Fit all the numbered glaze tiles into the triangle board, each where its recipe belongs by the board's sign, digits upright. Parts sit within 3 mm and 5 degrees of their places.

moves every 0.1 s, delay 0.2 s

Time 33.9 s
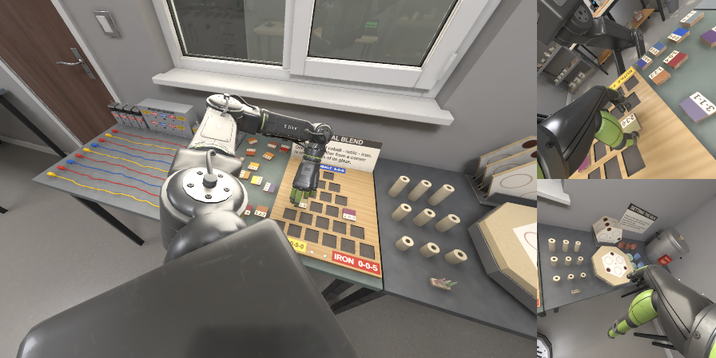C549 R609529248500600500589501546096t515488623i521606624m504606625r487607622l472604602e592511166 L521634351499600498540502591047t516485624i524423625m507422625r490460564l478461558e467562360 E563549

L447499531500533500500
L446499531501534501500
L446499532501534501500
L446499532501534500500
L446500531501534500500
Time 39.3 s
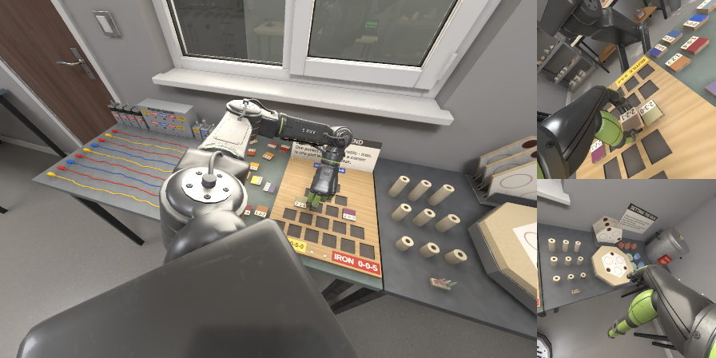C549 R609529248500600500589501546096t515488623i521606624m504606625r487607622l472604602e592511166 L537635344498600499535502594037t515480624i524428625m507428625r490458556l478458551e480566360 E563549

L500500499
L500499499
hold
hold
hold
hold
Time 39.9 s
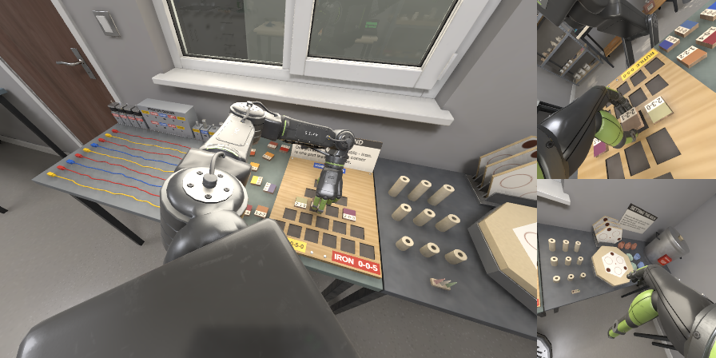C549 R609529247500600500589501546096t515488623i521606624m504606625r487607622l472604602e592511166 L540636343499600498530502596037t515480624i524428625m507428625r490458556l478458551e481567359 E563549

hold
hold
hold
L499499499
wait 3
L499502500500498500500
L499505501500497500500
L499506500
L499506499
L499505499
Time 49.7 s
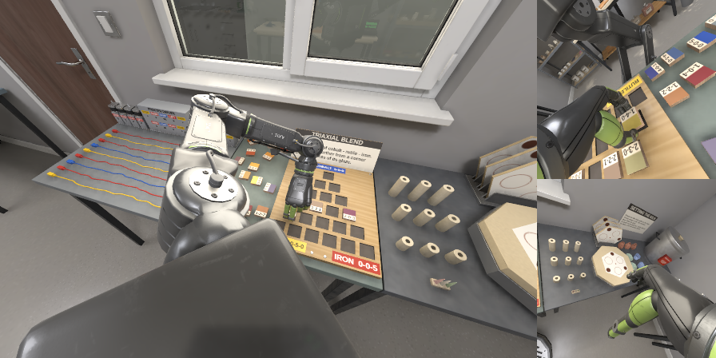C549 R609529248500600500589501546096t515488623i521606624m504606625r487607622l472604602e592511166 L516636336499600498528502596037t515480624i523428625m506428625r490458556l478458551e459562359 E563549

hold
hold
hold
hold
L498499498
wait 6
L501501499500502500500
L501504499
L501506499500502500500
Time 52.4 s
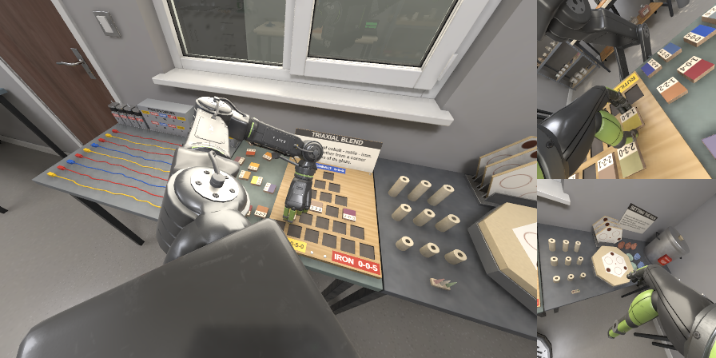C549 R609529248500600500589501546096t515488623i521606624m504606625r487607622l472604602e592511166 L516641336499600498531502595039t515481624i524427625m506427626r490458556l478458551e460564359 E563549

Lt500503500i500498500
Lt500503500
hold
L499495499t500504500
L499489499
L495484499501499500500
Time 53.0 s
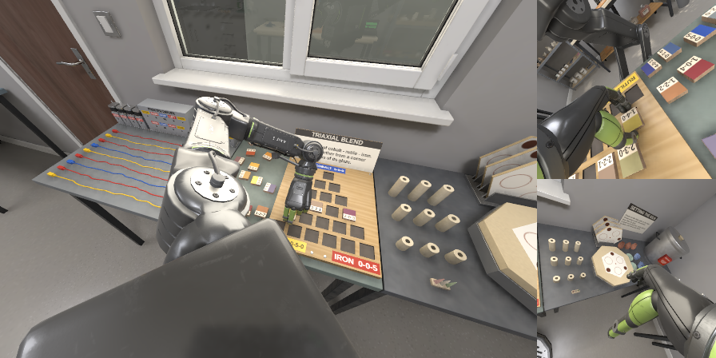C549 R609529248500600500589501546096t515488623i521606624m504606625r487607622l472604602e592511166 L516641336499600498531502595045t515483624i524423625m506423626r490458556l478458551e460564359 E563549

L486482500m500499500
L474484503500498500500t500499500r500502503l500501501
L462489505r500502506l501502505
L451494506500497500500i500499500
L445499507500496500500t500499500m500500499l501502504
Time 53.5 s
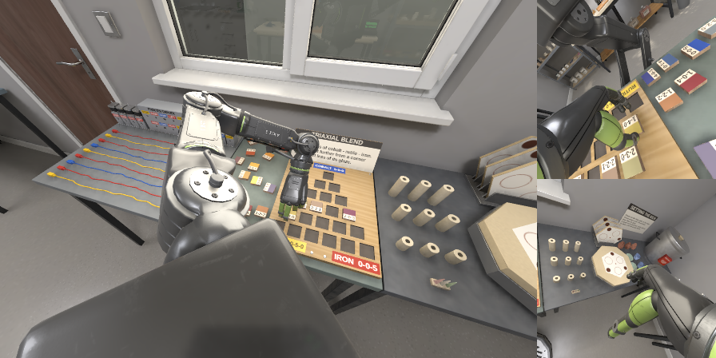C549 R609529248500600500589501546096t515488623i521606624m504606625r487607622l472604602e592511166 L510634337499600499529501596048t515486624i524423625m506422626r490458557l478459551e453559358 E563549

L446504507500496500500r500500502l501501503
L453510506500497500500r500500502
L463512504500498500500r500500502l500500502
L474511503r500500502
L484508502r500500502l500500501
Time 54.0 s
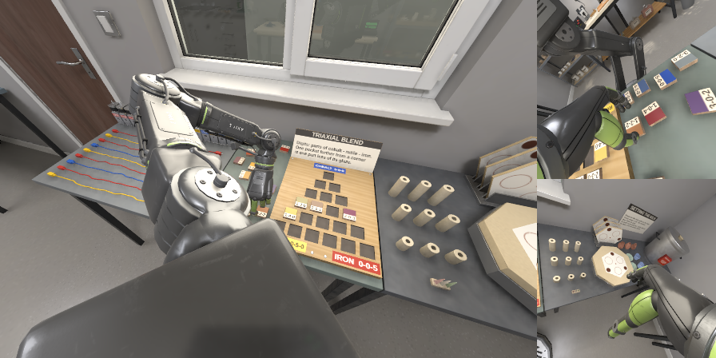C549 R609529248500600500589500546096t515488623i521606624m504606625r487607622l472604602e593511166 L484635341500600499524501597048t515485624i524422625m506422625r490460563l479461557e434547349 E563549

L492504501l500499501
hold
L500499499500499500500
hold
hold
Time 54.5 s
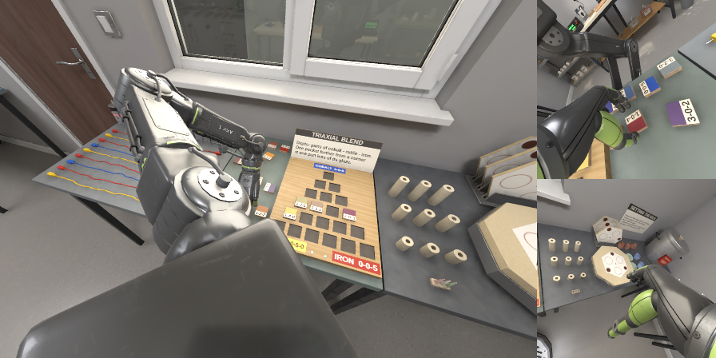C549 R609529248500600500589501546096t515488623i521606624m504606625r487607622l472604602e592511166 L475639342500600499523501597048t515485624i524422625m506422625r490460566l478461559e431544347 E563549

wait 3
L501503499500501501500
L500507499
L500510499
L500510499
L500507499
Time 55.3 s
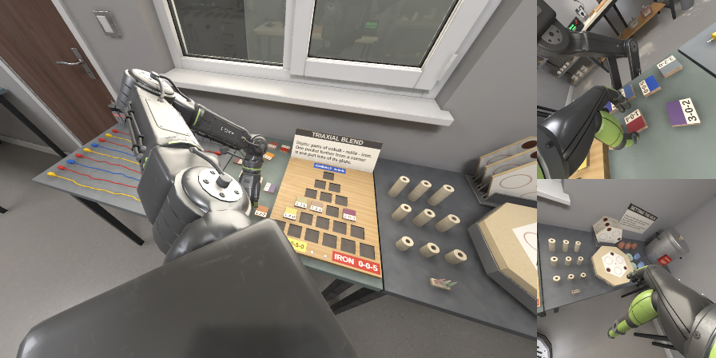C549 R609529248500600500589500546096t515488623i521606624m504606625r487607622l472604602e592511166 L475640342499600498523502597048t515485624i524422625m506422625r490460566l478461559e432545348 E563549

L500504499t500495500i500505500m500505500
hold
Lt500495500i500505500m500504500
Lt499500500i500504500m500504500
Lt500495499i500503499m500502499
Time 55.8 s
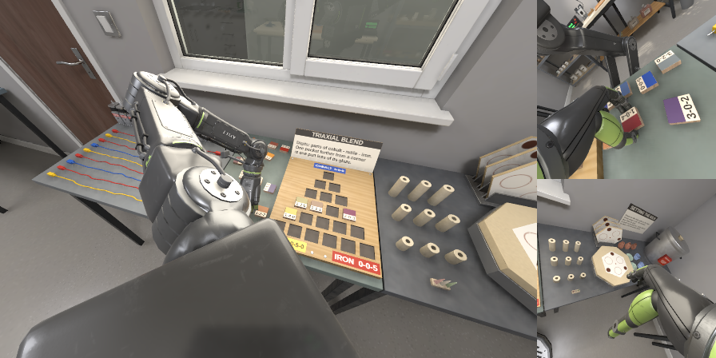C549 R609529248500600500589500546096t515488623i521606624m504606625r487607622l472604602e592511166 L475644342499600498523502597041t515482624i524426625m506426625r490460566l478461559e434547349 E563549

Lt501487498i499505499m500504499r500500497l501500498
L500498499t502481496i499506498m500506498
L500491499t501483497i499507499r500500497l501500497
L501484499t501483497i499509499m499508498r500500497e492497495
L509479497l501500498
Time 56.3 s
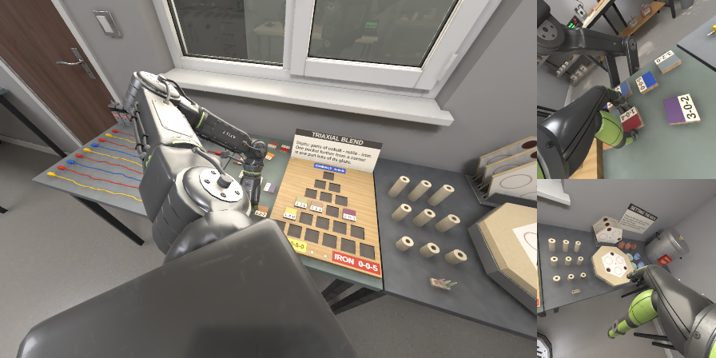C549 R609529248500600500589501546096t515488623i521606624m504606625r487607622l472604602e592511166 L475644342499600498523502597037t515480624i523427625m507427625r490460564l479461558e434547349 E563549

L520478494r500500497l500500498
L534480490500501500500l500500498
L546484488m500508498r500499497l500500498
L555490486500501500500
L559495485500501500500i500509498r500499498l500499498
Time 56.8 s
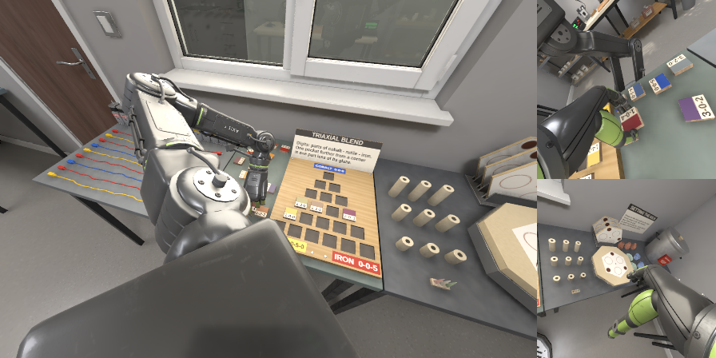C549 R609529248500600500589500546096t515488623i521606624m504606625r487607622l472604602e593511166 L484635340499600499523502597037t515479624i523427626m506427625r490460560l479460554e434547349 E563549

L561498485500501500500
L561499484500502500500
L561499484t501483496r500499499l500499499
L560498484500501499500
L560498484500501499500e557516502
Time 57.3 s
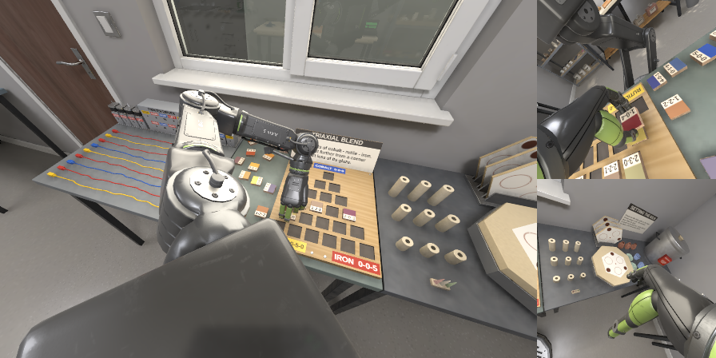C549 R609529248500600499589501546096t515488623i521606624m504606625r487607622l472604602e592511166 L515633332498600498526502597037t515480624i524428626m506427625r490459557l478459552e456561358 E563549

L560499484r500499499e558512498
L560500484501501499500
L559501484
L553504486500501499500
L544507488500501499500
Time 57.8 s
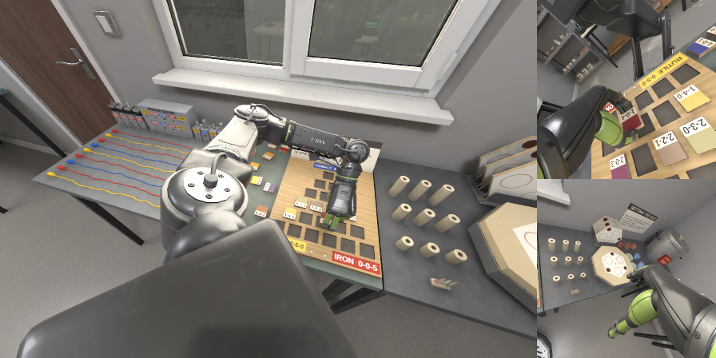C549 R609529248500600500589501546096t515488623i521606624m504606625r487607622l472604602e592511166 L547633324499600498527502596037t515479624i524428625m506427625r490458556l478459551e487569358 E563549

L532508491
L521506494501501499500
L510503497
L503501499
L500500500
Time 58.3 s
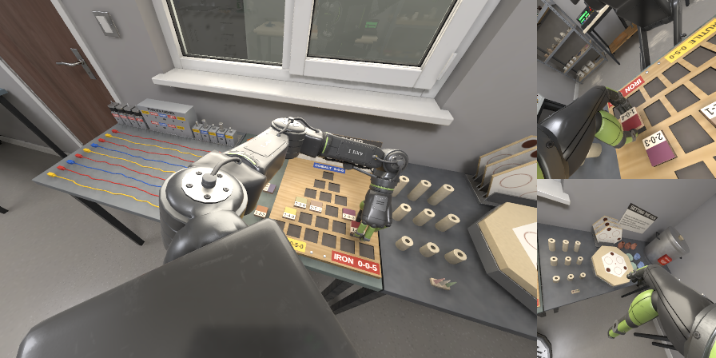C549 R609529247500600500589501546096t515488623i521606624m504606625r487607622l472604602e591511166 L568636319499600498529502596037t515479624i524428625m506427625r490457556l478459551e508573351 E563549

hold
hold
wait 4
L499501500500499500500
L499503501500498501500
L499505501
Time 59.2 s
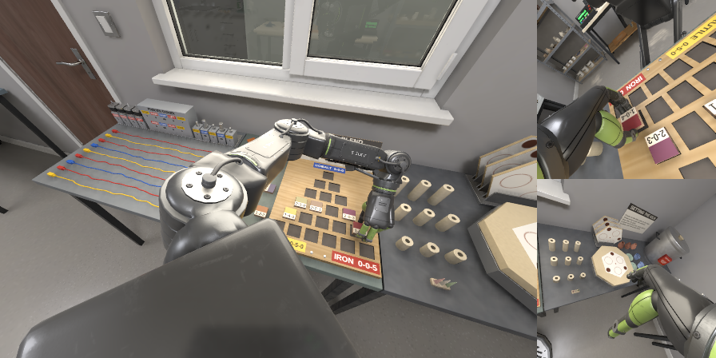C549 R609529247500600500589501546096t515488623i521606624m504606625r487607622l472604602e592511166 L570637319500600498529502596037t515479624i524428625m506427625r490457556l478459551e509574350 E563549

L499506499
L499506499
L499504500
L499502500
hold
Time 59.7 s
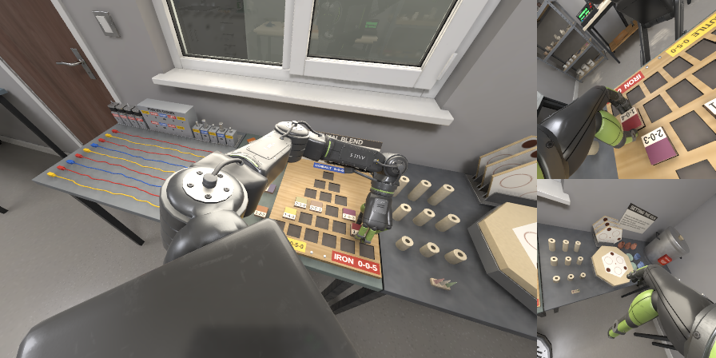C549 R609529247500600500589501546096t515488623i521606624m504606625r487607622l472604602e592511166 L569640319499600498528502596037t515479624i524428625m506427625r490457556l478459551e510575350 E563549

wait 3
Lt501491499i499505499m500504499
Lt500501500i500501500m500501500
Lt500502500i500498500m500498500
Lt500503500i500496500m500496500
Lt500503500i500495500m500495500
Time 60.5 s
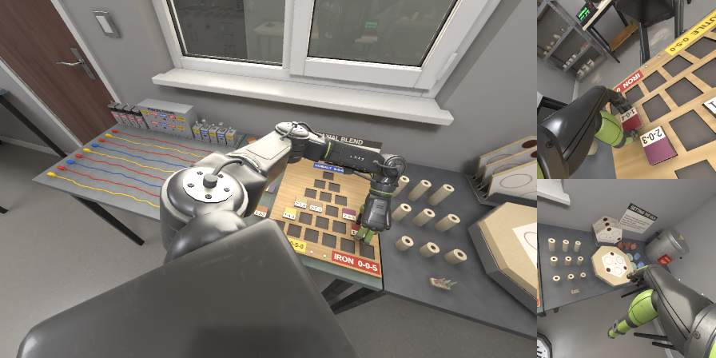C549 R609529248500600500589501546096t515488623i521606624m504606625r487607622l472604602e592511166 L569641319499600498528502596038t515481625i524427626m506427625r490457556l478459551e510575350 E563549

Lm500497500
Lr500500503l500500503
Lr500501504l500501503
L499495499r500502507l501502506
L499489499500500499500r500501504l501501503
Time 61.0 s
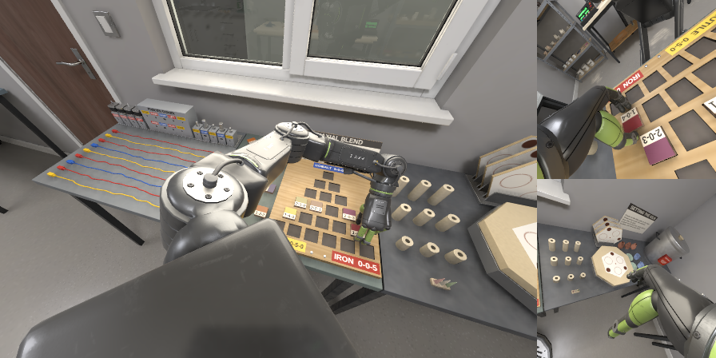C549 R609529248500600500589501546096t515488623i521606624m504606625r487607622l472604602e592511166 L569641319499600498528502596047t515485625i524422626m506422625r490458557l478459552e510575350 E563549

L494484499r500500503l500500503
L484483500r500500502l500500502
L470485501
L456488501r500500502
L445493501499501500500r500500502l500500501
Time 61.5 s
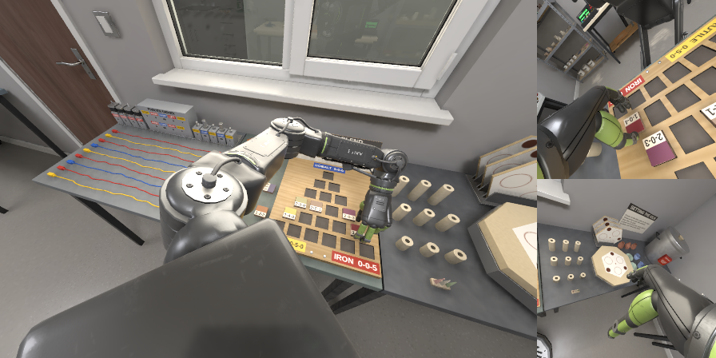C549 R609529247500600500589501546096t515488623i521606624m504606625r487607622l472604602e591511166 L566635319500600498528502596047t515485625i524422626m506422625r490459564l478460558e506573352 E563549

L438497502
L435499502r500501501
L435500501l501501501
L435500501500501500500
L434499501
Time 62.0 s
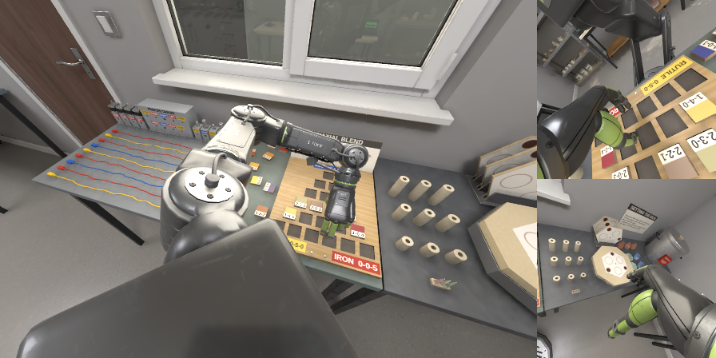C549 R609529247500600500589501546096t515488623i521606624m504606625r487607622l472604602e592511166 L538632320500600498528502596048t515485625i524422626m506422625r490459566l478460559e479568359 E563549

L435499501500501501500
L435500501
L435501501499501501500
L435501501
L439504501500501500500
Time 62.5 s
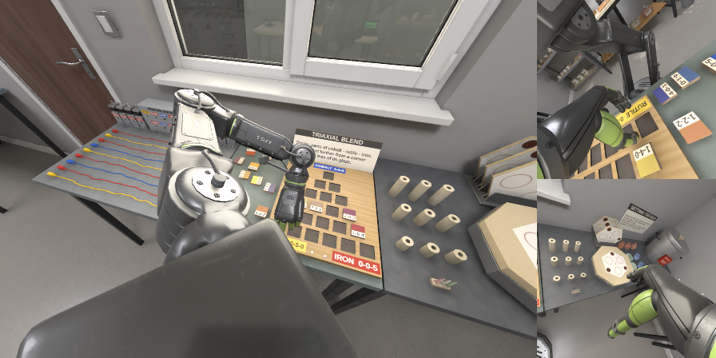C549 R609529248500600500589501546096t515488623i521606624m504606625r487607622l472604602e592511166 L503632321500600499530501595048t515485625i524422626m506422625r490460566l479461560e448557356 E563549

L446509501e470475478
L458512501e480484484
L471512501
L483509500
L492505499
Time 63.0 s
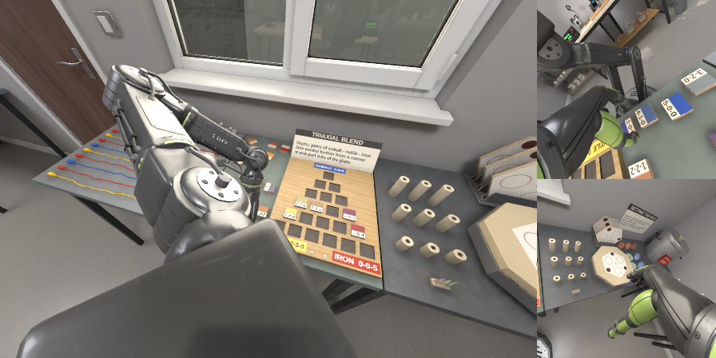C549 R609529248500600500589500546096t515488623i521606624m504606625r487607622l472604602e593511166 L474636322501600498531502595048t515485625i524422626m506422625r490460566l479461560e428542345 E563549

hold
hold
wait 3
L501499500
hold
hold
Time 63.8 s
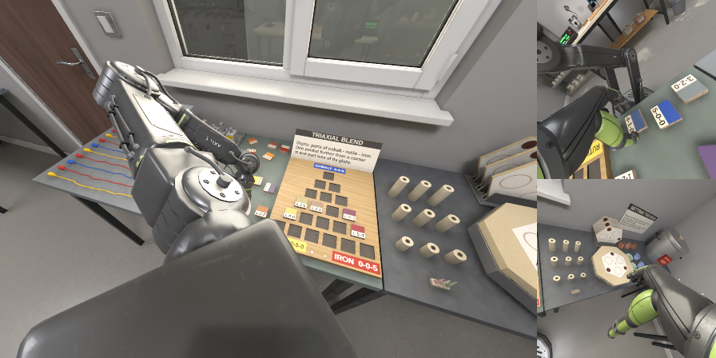C549 R609529248500600500589500546096t515488623i521606624m504606625r487607622l472604602e593511166 L469639322500600498531502595048t515485625i524422626m506422625r490460566l479461560e427541344 E563549

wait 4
L500502498500501501500
L500506498
L500509498
L500510499
L500508499
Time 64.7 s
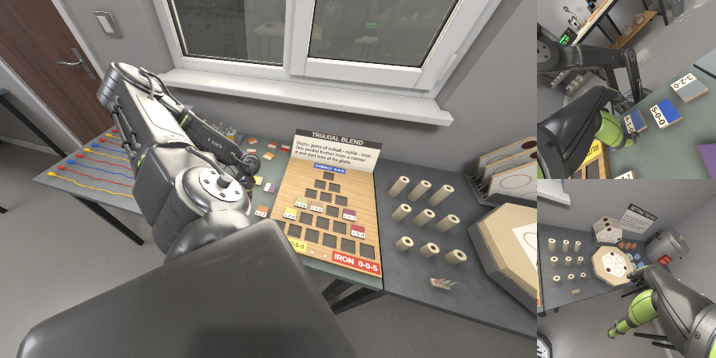C549 R609529248500600500589500546096t515488623i521606624m504606625r487607622l472604602e593511166 L469640322499600498532502595048t515485625i524422626m506422625r490460566l479461560e428542345 E563549

L500504499t500495500i500505500m500505500
hold
Lt500495500i500506500m500505500
L501499499t500499500i500504500m500504500
Lt500494499i500503499m500502499r500500499l500500499
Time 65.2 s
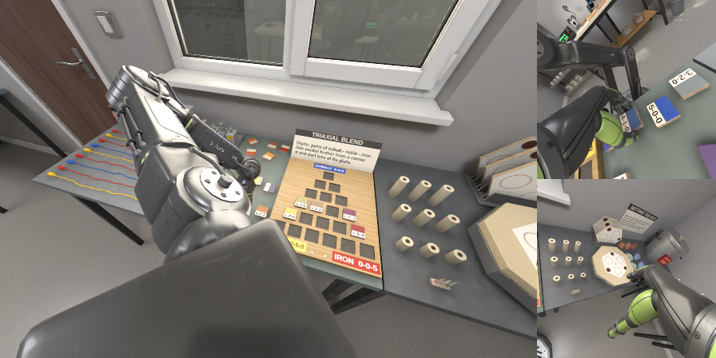C549 R609529248500600500589500546096t515488623i521606624m504606625r487607622l472604602e592511166 L469644322499600498532502595041t515482625i524426626m506426625r490460566l479461560e430543346 E563549

Lt501486497i499505498m500504498r500500497l500500497
L500498499t501481496i499507498m500506498l501500497
L500491499m500507498r500500497
L501484500i499509499m499509498r500500497l501499497
L509479505501505501500
